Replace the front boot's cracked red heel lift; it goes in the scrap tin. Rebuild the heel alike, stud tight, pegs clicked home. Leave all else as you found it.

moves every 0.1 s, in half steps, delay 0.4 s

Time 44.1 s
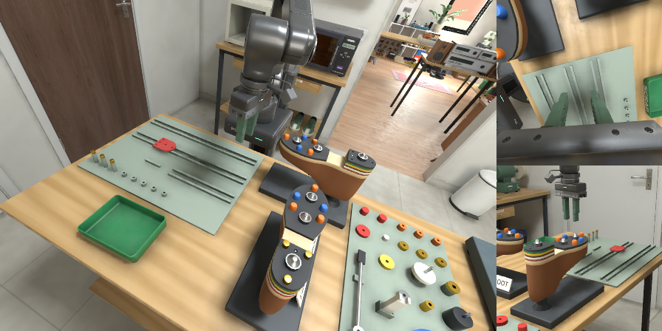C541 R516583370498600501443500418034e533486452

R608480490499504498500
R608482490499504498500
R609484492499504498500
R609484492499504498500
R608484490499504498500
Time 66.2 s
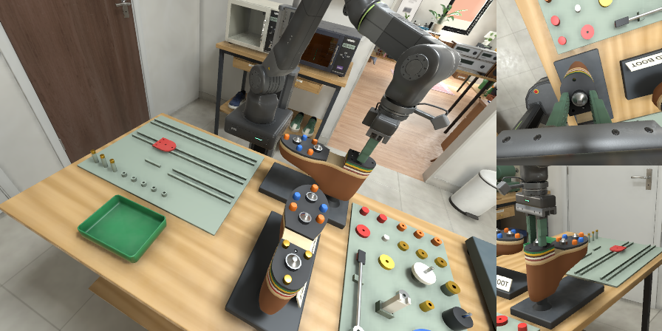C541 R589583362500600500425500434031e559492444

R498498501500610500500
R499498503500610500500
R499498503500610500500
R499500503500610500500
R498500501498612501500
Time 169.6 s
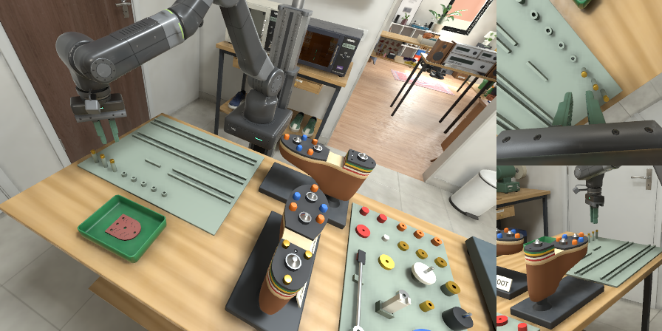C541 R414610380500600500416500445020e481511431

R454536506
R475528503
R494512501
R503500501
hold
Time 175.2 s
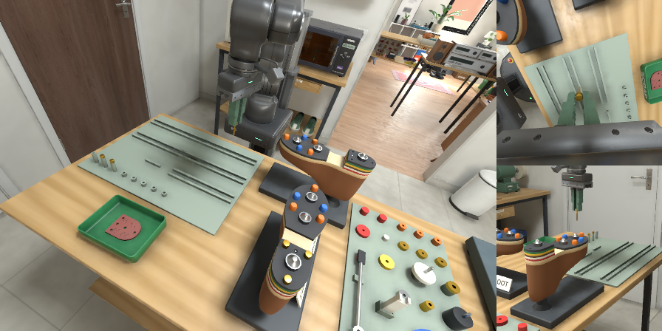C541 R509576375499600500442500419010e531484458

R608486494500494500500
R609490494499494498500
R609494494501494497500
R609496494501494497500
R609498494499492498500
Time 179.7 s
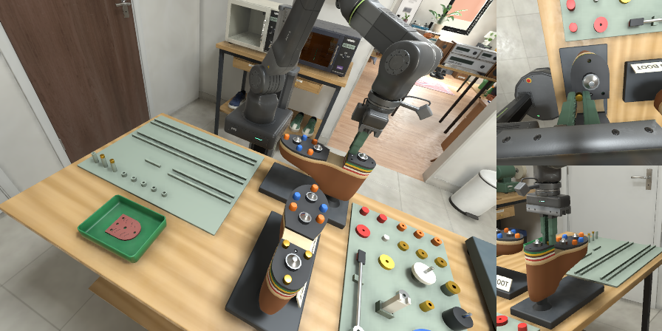C541 R585584370500600500458500409010e556489450

hold
hold
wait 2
R501498502
hold
hold
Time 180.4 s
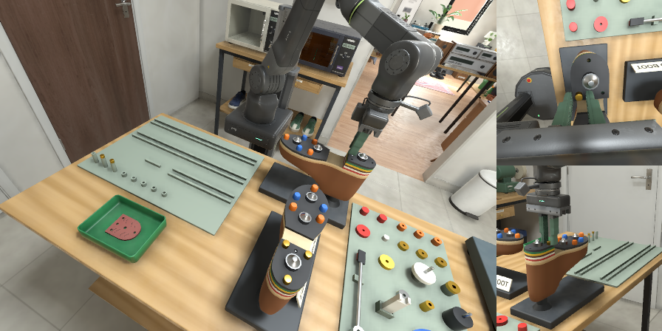C541 R585583370500600500458500409020e555489450

hold
R499490503
R499478503
R498464501
R494458501
R473464504
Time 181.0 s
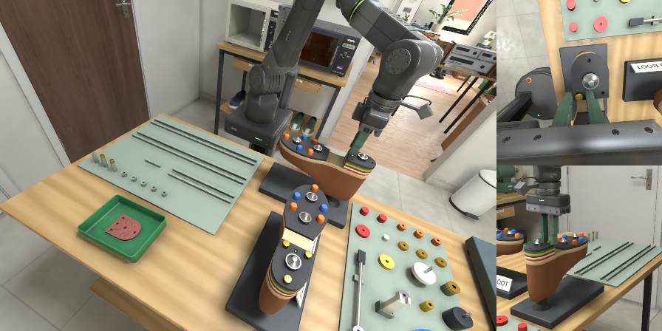C541 R585583370500600500458500409020e555489450

R449474504
R419488506
R398502508
R388510505
R388514505
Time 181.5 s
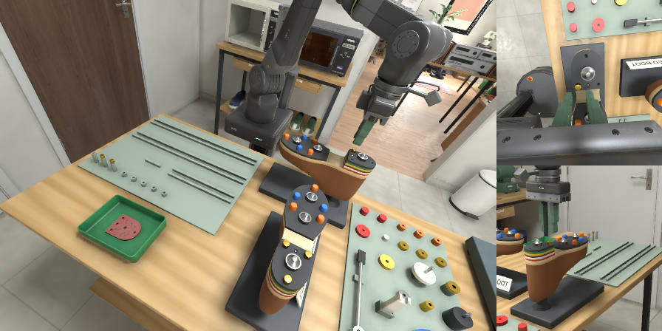C541 R580574370500600500458500409020e552487454

R389518507
R387520508
R389520507
R389520507
R389522507
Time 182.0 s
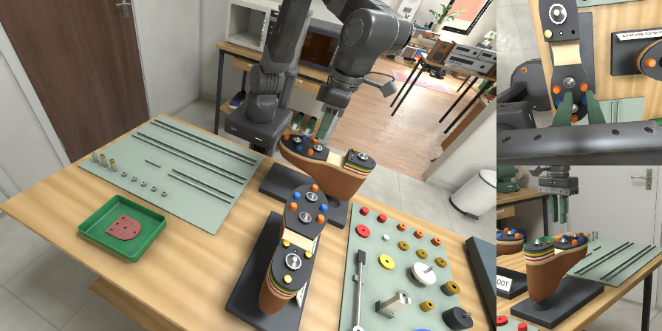C541 R553576371500600500458500409020e542484457

R391524506
R391526506
R391526506
R391528506
R392528506
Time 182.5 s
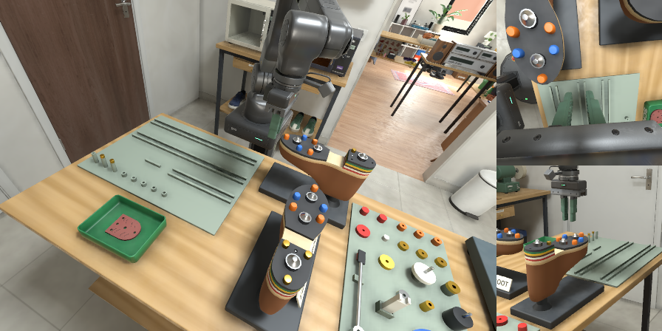C541 R523582373500600500458500409020e534484456

R392528506
R392528506
R391528506
R391528508
R393528507
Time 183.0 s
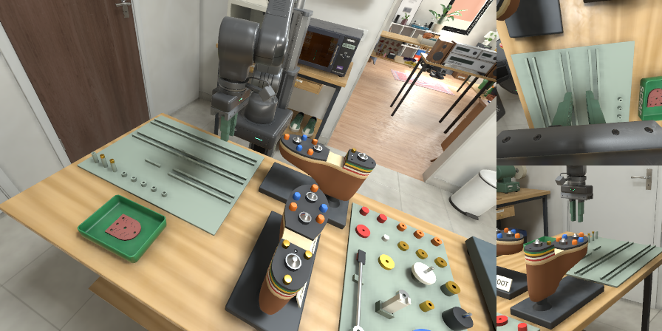C541 R493590374500600500458500409020e523487448

R393530507
R392528506
R392528506
R393528507
R393528507
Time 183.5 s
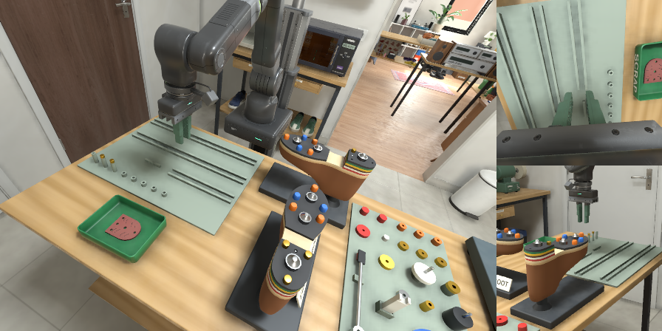C541 R463598375500600500458500409020e509494439

R395528507
R397530506
R403532505
R412534505
R429538504
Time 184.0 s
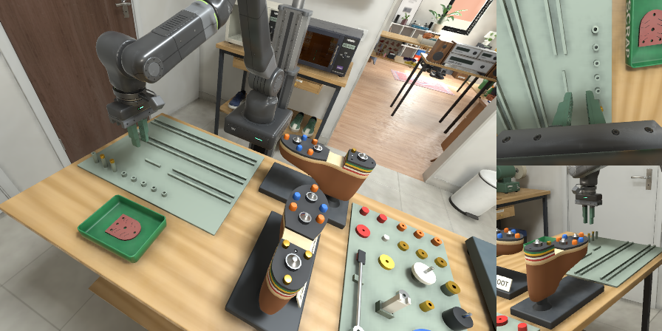C541 R433606377500600500458500409020e491505432

R449540504
R475528503
R494512501
hold
R504500500
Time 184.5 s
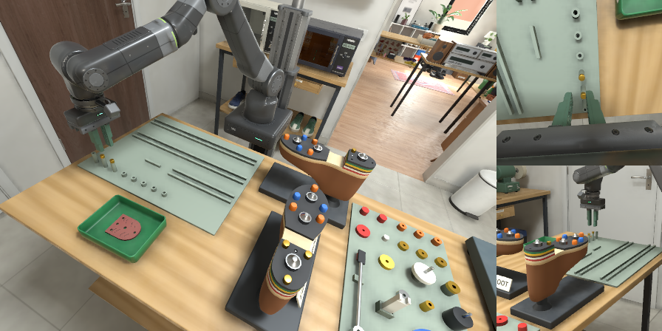C541 R409617378500600500458500409020e476518427

hold
hold
hold
hold
R503496501
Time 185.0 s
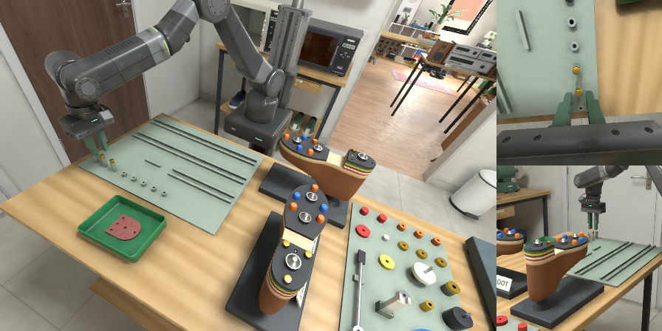C541 R407620378500600500458500409020e475519427

R504496500
hold
R504498500
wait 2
R499508503
R499516503
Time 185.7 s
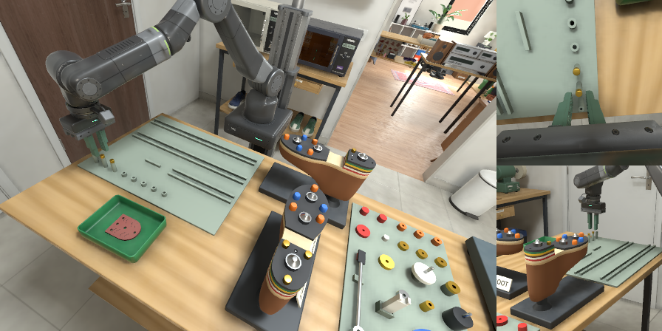C541 R408619378500600500458500409020e475519427

R499520503
R501518502
hold
R503502501
R503498501500500500480
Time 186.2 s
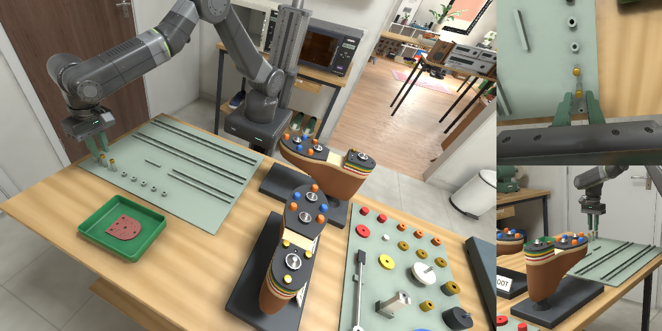C541 R407622378500600500458500409020e475520426

hold
hold
hold
hold
hold
hold
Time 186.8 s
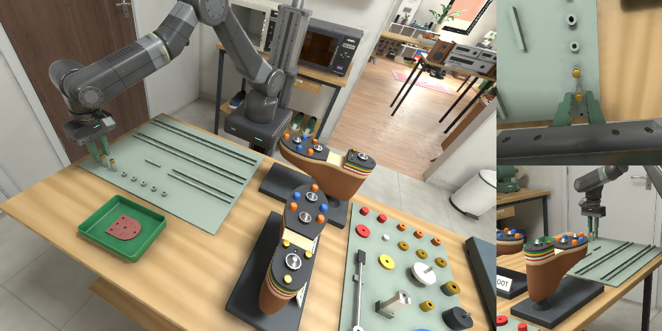C541 R407624378500600500458500409020e474521426

hold
R503476501
R503452501
R503434501
R506428499
R526434499
R551444496
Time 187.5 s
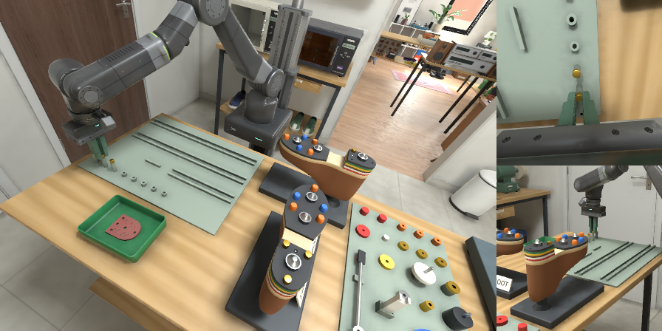C541 R407621378500600500458500409009e475519427

R579452494
R598458492
R606464491
R608468490
R608468490
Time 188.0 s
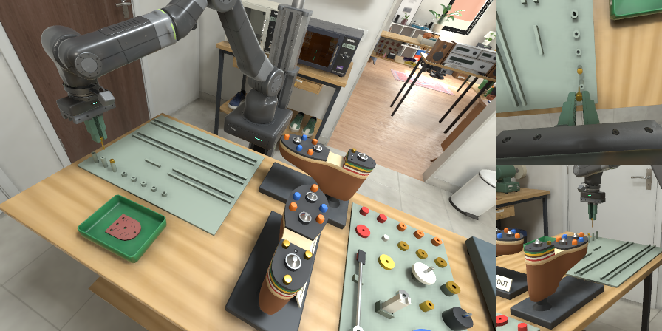C541 R415604377500600500458500409009e485509431

R608468490
R609470492
R607470493
R606470491
R606470491
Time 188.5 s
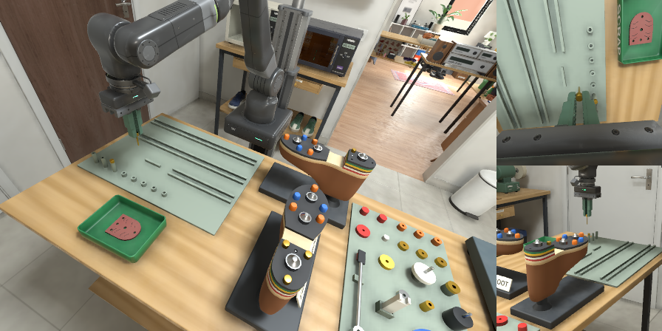C541 R443595374500600500458500409009e503497437

R608470490
R608470490
R606470491
R607470493
R607470493
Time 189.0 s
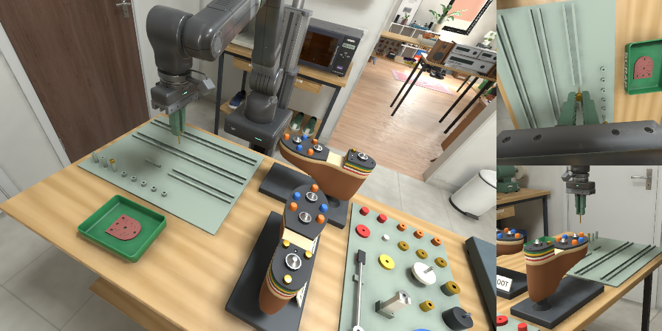C541 R473587372500600500458500409010e518489445

R606470491
R606472491
R606472491
R607474493
R607478493
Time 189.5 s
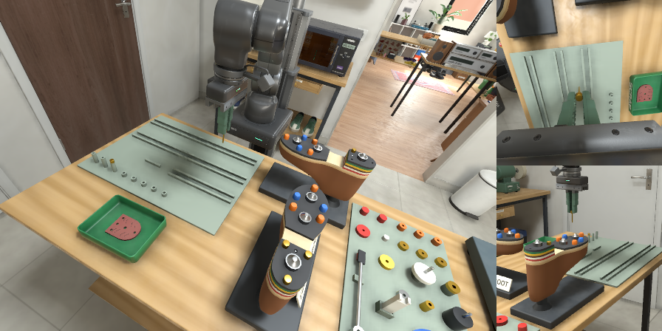C541 R502579369499600500458500409010e529486451

R608482490
R608486490
R608488490
R609492492
R609494492
